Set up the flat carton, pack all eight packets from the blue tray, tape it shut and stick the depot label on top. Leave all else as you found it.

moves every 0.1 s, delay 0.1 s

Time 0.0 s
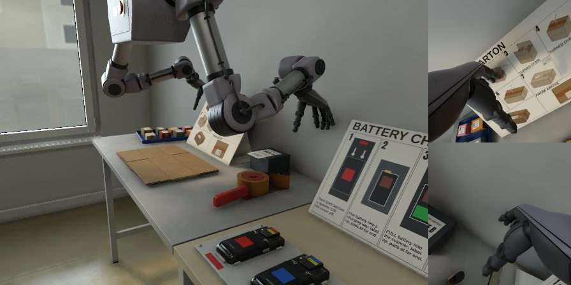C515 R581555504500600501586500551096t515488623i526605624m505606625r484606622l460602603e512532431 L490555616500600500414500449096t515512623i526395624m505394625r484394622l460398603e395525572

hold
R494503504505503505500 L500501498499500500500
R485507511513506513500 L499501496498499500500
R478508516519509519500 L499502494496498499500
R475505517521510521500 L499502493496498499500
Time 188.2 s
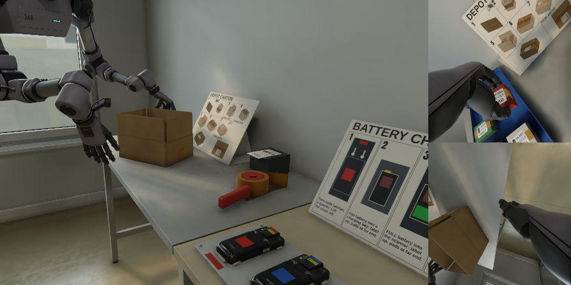C515 R410560505501514599509599486029t556604574i530643597m505654602r480644597l456622585e334521500 L435572650494600500403494477045t515486624i523426625m505426625r488459559l473462554e338507674

L499470477505519497500
L498469476505519497500r500499499l500499499
L495470477505519497500
L494469475505519496500
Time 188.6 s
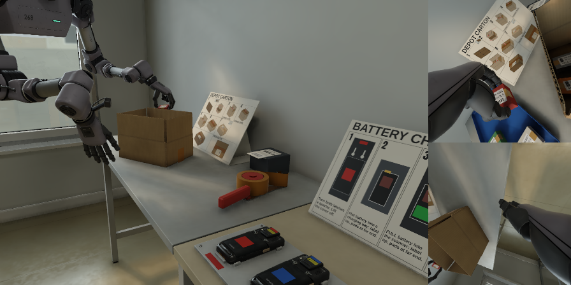C515 R410560505501514599509599486029t556604574i530643597m505654602r480644597l456622585e334521500 L435559640499600509400499504045t515486624i523426625m505426625r488459556l473461552e338505676

L492471471504519496500r500499500l500499499
L490474466502518496500
L490480458498517496500
L490487451494515496500
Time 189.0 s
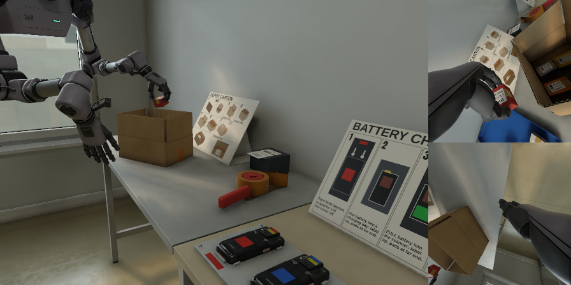C515 R410560505501514599509599486029t556604574i530643597m505654602r480644597l456622585e334521500 L432547629508599514405504530045t515486624i523426625m505426625r488457556l472460551e335508672

L492494445491511497500
L495503445490508499500
L500513449491506502500
L502524455494505506500
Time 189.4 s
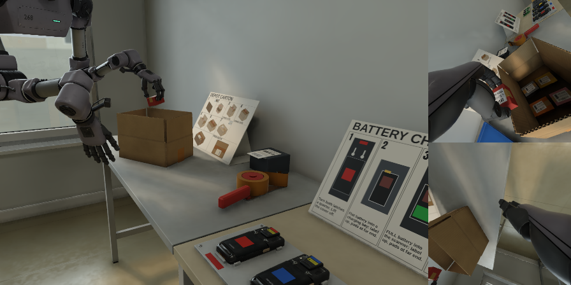C515 R410560505501514599509599486029t556604574i530643597m505654602r480644597l456622585e334521500 L429545607514599501412512545045t515486624i523426625m505426625r488457556l472460551e328521644

L503538469499504510500
L503550483503503513500
L501556497506501515500
L500555503507500515500
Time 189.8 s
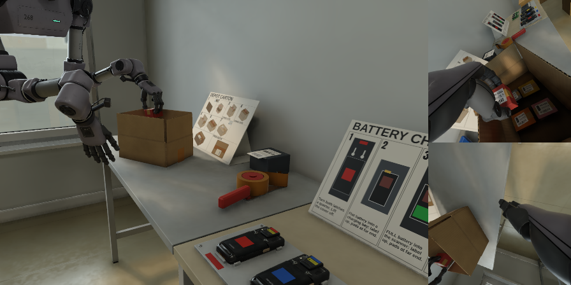C515 R410560504501514599509599486029t556604574i530643597m505654602r480644597l456622585e334521500 L429559593501600498413502550045t515486624i523426625m505426625r488457556l472460551e331526624

L500552505507500513500
L501547506506501511500
L501539506504500508500
L501529505503500506500
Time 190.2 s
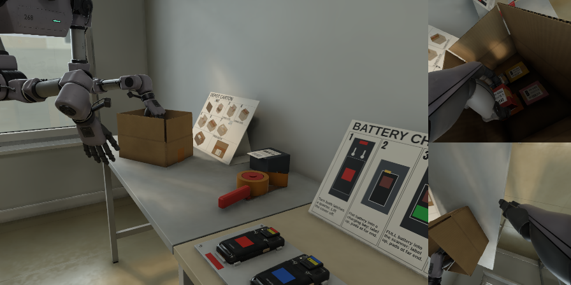C515 R410560505501514599509599486029t556604574i530643597m505654602r480644597l456622585e334521500 L429581595482598507416481550045t515486624i523426625m505426625r488457556l472460551e339527623

L500516503
L500506501501500501500
hold
hold
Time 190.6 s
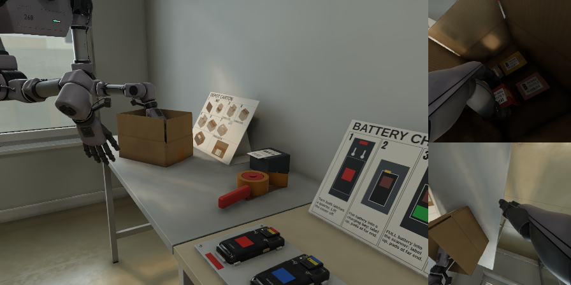C515 R410560505501514599509599486029t556604574i530643597m505654602r480644597l456622585e334521500 L429589597476597510417475549045t515486624i523426625m505426625r488457556l472460551e343527623

Lt501486498i499507499m500507498
Lt500495500i500502500m500503500
Lt500501500i500499500m500499500
hold
Li500499500
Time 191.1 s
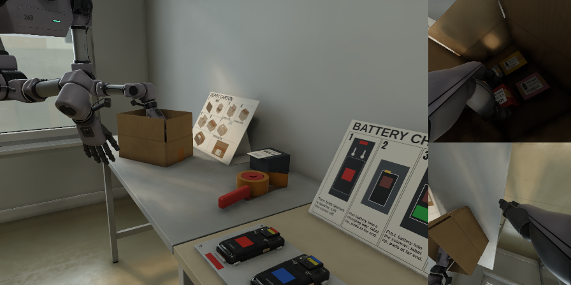C515 R410560505501514599509599486029t556604574i530643597m505654602r480644597l456622585e334521500 L429589597476597510417475549047t515487625i523425626m505425626r488457556l472460551e343527622

Lt500501500i500499500m500499500
Lt500502500i500497500m500497500
Lt500506500i501492500m500491500r500501503l500501502
Lr500501505l501502505
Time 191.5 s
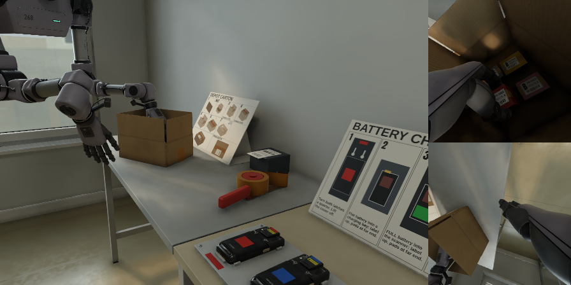C515 R410560505501514599509599486029t556604574i530643597m505654602r480644597l456622585e334521500 L429589597476597510417475549052t515489625i523423625m505422626r488457556l472460551e343527622

Lt500503500m500495500r500501505l501502506
L500496500500500499500t500499500i500498500r500501505l500501505
L500477497498500495500t500498500r500501505l500500504
L499456494496500491500t500498500r500501504
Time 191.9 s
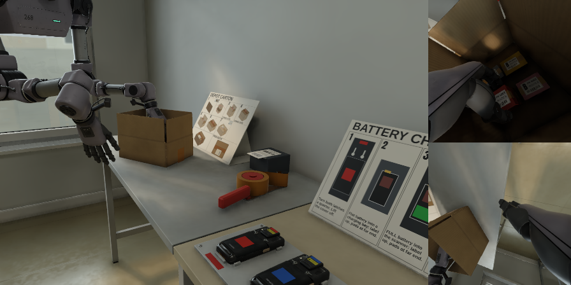C515 R410560505501514599509599486029t556604574i530643597m505654602r480644597l456622585e334521500 L429588597477597510416476549062t515493625i524416625m505416626r489459562l473462557e342527622

L499444493494500488500
L499444495493500486500t500499500r500501501
L499443498492499485500
L497445504493499485500
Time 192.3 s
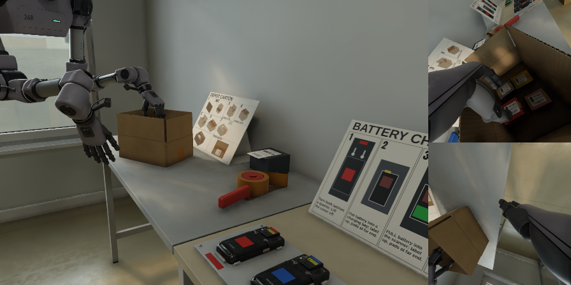C515 R410560505501514599509599486029t556604574i530643597m505654602r480644597l456622585e334521500 L429566594495600502414495550060t515491625i524416626m505416626r489460566l473462559e334526623

L496454521497498486500
L495467538501497489500
L495480550506496493500
L495488555509497496500
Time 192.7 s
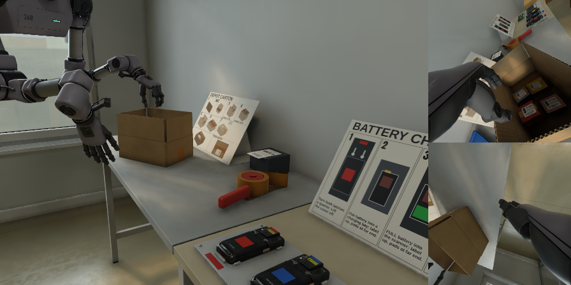C515 R410560505501514599509599486029t556604574i530643597m505654602r480644597l456622585e334521500 L428549604513599499413512547060t515491625i524416626m505416626r489460566l473462559e327523636

L496494555511498498500
L498498556511498500500
L500509553507496503500
L502520551503492505500
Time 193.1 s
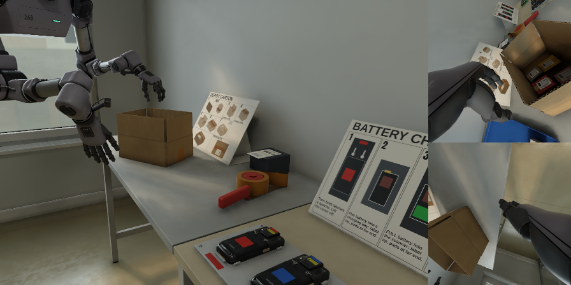C515 R410560505501514599509599486029t556604574i530643597m505654602r480644597l456622585e334521500 L426547627514598514411507545060t515491625i524416626m505416626r489460566l473462559e329507672

L503529546498487506500
L502532540494483505500
L500533537493482505500
L499532538493482505500
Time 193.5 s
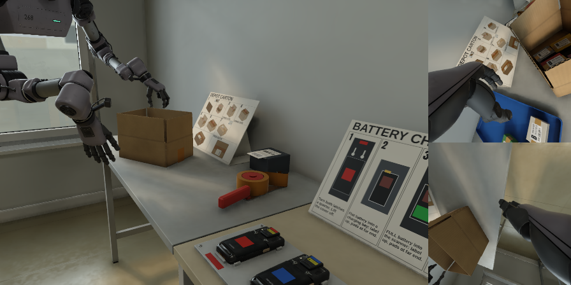C515 R410560505501514599509599486029t556604574i530643597m505654602r480644597l456622585e334521500 L427559645504599511404501528060t515491625i524416626m505416626r489460566l473462559e339485693

L498531540493481504500
L497528542493481503500
L495526544494481503500
L495524546494481503500
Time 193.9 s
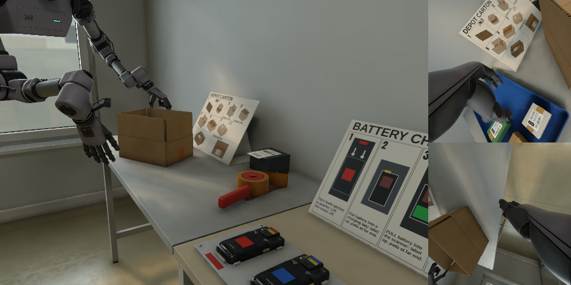C515 R410560505501514599509599486029t556604574i530643597m505654602r480644597l456622585e334521500 L425571661497600501400497502060t515491625i524416626m505416626r489460566l473462559e341481695

L494522547494481502500
L493519547494481502500
L491516549494481502500
L492512546495482502500
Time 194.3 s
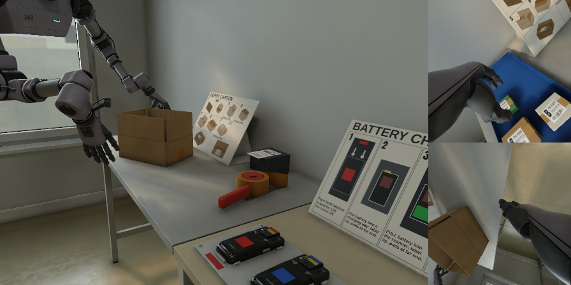C515 R410560505501514599509599486029t556604574i530643597m505654602r480644597l456622585e334521500 L423579680494599491403492476060t515491625i524416626m505416626r489460566l473462559e342478697

L494508532497488501500
L498503513
hold
hold
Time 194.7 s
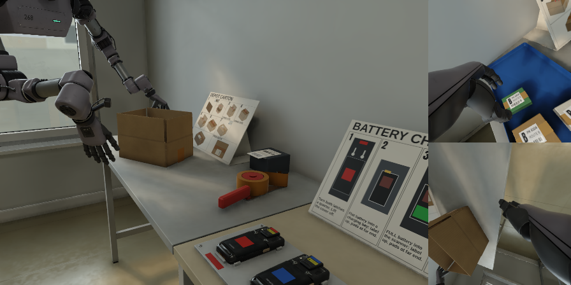C515 R410560505501514599509599486029t556604574i530643597m505654602r480644597l456622585e334521500 L421582690494599486408489463060t515491625i524416626m505416626r489460566l473462559e342476698

L501517497
L501533494
L499537491
L500526496
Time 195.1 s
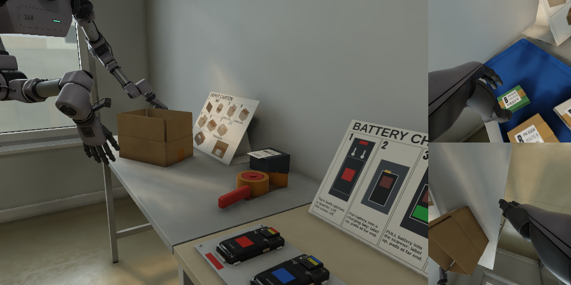C515 R410560505501514599509599486029t556604574i530643597m505654602r480644597l456622585e334521500 L421591689494599486408489463060t515491625i524416626m505416626r489460566l473462559e339486693

L501521501
L500520500
L499513498
hold
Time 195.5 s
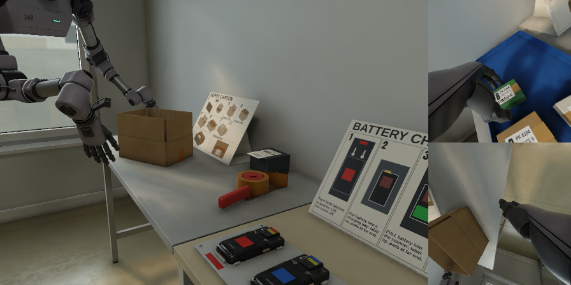C515 R410560505501514599509599486029t556604574i530643597m505654602r480644597l456622585e334521500 L421599688494599486407489464060t515491625i524416626m505416626r489460566l473462559e337497684

hold
hold
L500500500t500499500i500501500m500502500
Lt500495500i500505500m500505500
Lm500505500
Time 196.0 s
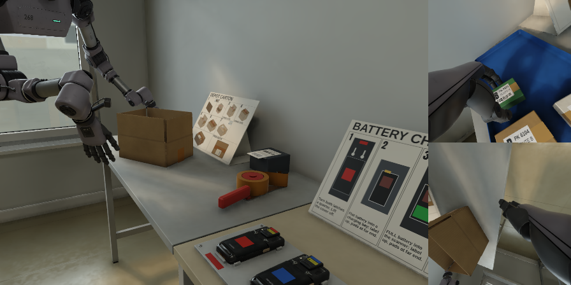C515 R410560505501514599509599486029t556604574i530643597m505654602r480644597l456622585e334521500 L421600688494599486407490463060t515491625i524416626m505416626r489460566l473462559e337498683

Li500505500m500505500
Lt500496500i500505500m500506500
Lt500496500i500505500m500506500
Lt500496500i500505500m500506500
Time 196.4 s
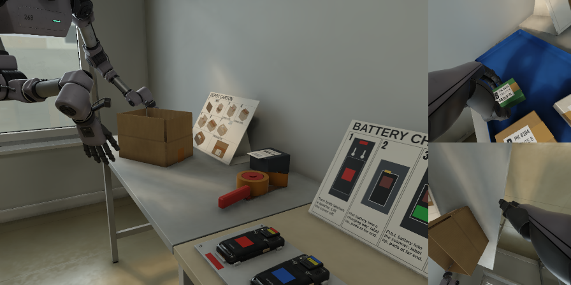C515 R410560505501514599509599486029t556604574i530643597m505654602r480644597l456622585e334521500 L421600688494599486408490463049t515486625i523422626m505422626r489460566l473462559e337498683

Lt500496500i499505500m500501500
Lt500499500i500501500m500501500
Lt500493499i500503499m500504498r500500499l500500499
Lt501486498i500506499m500508498r500500497l500500497
Lt501482496i499508498m500509497
L500496501r500500497
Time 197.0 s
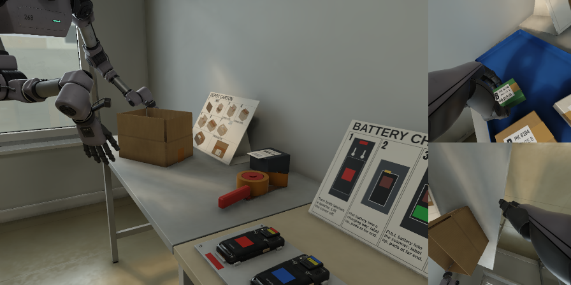C515 R410560505501514599509599486029t556604574i530643597m505654602r480644597l456622585e334521500 L421600688494599486408490463042t515484625i523426625m505426625r489460565l473462558e337498683

L501478504501501500500t501482496i499510498m500510497r500500497l500500498
L503458504502502500500t501482497l500500498
L505453489504508500500r500500497l500500498
L506460470505514500500r500499497l500499498
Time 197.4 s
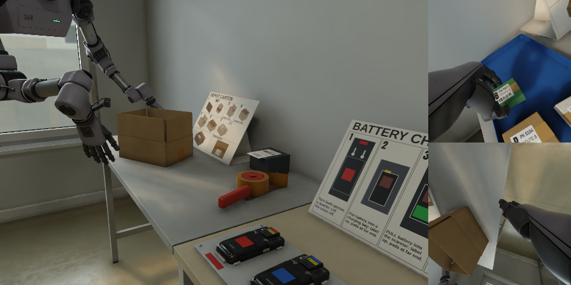C515 R410560504501514599509599486029t556604574i530643597m505654602r480644597l456622585e334521500 L421591689494599488407490464041t515483624i523427625m505427625r489460561l473462555e338490690

L505470459506518500500
L504476461507518501500t502482497r500499498l500499498
L503478464507519501500
L503479464507519500500r500499498l500499498
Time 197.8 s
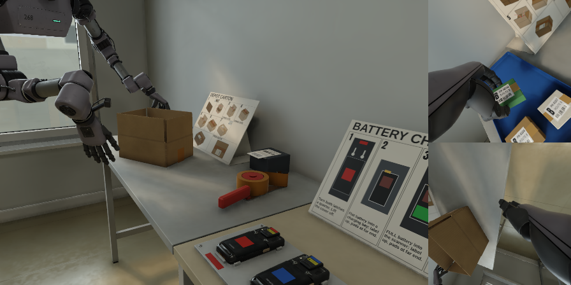C515 R410560505501514599509599486029t556604574i530643597m505654602r480644597l456622585e334521500 L423578677493600498402492484041t515483624i523427625m505427625r488459558l473461553e342478697

L502478465508519499500
L501478467508519499500
L500476469508519499500
L499476470508518499500
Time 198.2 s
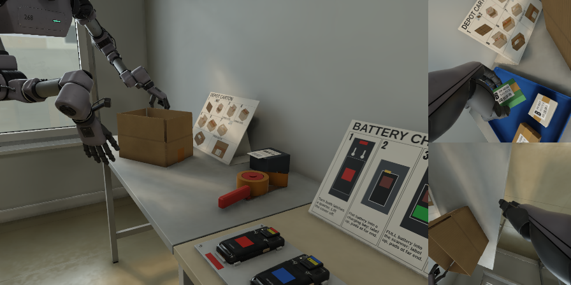C515 R410560505501514599509599486029t556604574i530643597m505654602r480644597l456622585e334521500 L424569663495599512401493510041t515483624i523427625m505427625r488458556l472460551e344476698

L497475470508518499500
L496474470509518499500
L495472471509518498500
L493471469507517498500
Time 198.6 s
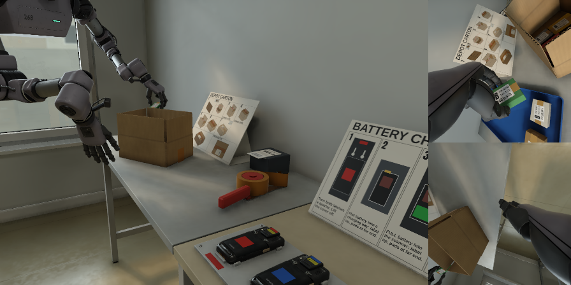C515 R410560505501514599509599486029t556604574i530643597m505654602r480644597l456622585e334521500 L424558651501597525407492535041t515483624i523427625m505427625r488458556l472460551e345475698

L492473465503513497500
L492476459499508496500
L494489453493502496500
L498500451487497498500
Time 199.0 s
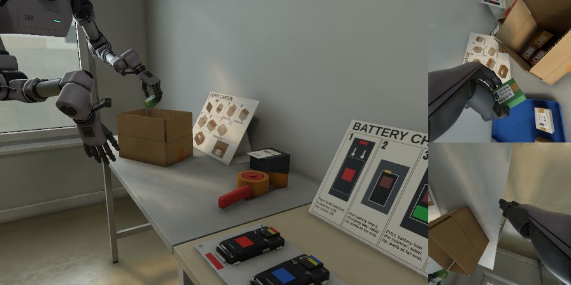C515 R410560505501514599509599486029t556604574i530643597m505654602r480644597l456622585e334521500 L421547637511595529414494551041t515483624i523427625m505427625r488458556l472460551e335489690

L502504449484496499500
L504502446484497500500
L504501443485499501500
L506501443485501502500
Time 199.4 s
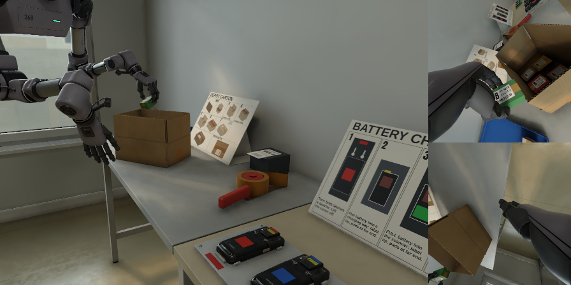C515 R410560505501514599509599486029t556604574i530643597m505654602r480644597l456622585e334521500 L421547616512599511412506548041t515483624i523427625m505427625r488458556l472460551e322516654

L507505445487502503500
L507512447489503505500
L505524456494503509500
L502540470499503513500
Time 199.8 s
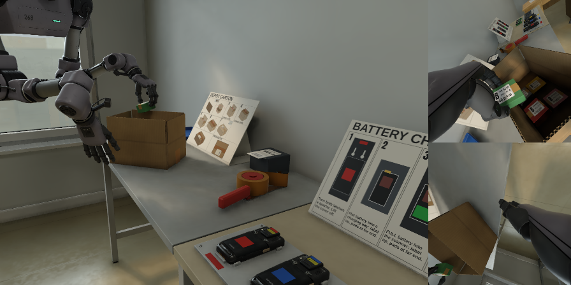C515 R410560505501514599509599486029t556604574i530643597m505654602r480644597l456622585e334521500 L424549592508599492413511548041t515483624i523427625m505427625r488458556l472460551e323524622

L499552485502502516500
L497556494504502516500
L497555498503502516500
L497550499501502514500
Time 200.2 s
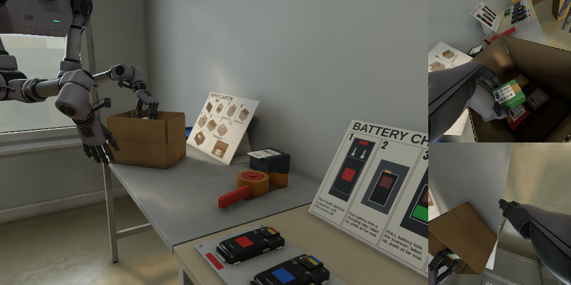C515 R410560505501514599509599486029t556604574i530643597m505654602r480644597l456622585e334521500 L423569584487599493415492551041t515483624i523427625m505427625r488458556l472460551e331526615

L497541500500501512500
L497534501500501509500
L495526502500500507500i499508499m500508499r500499500
hold
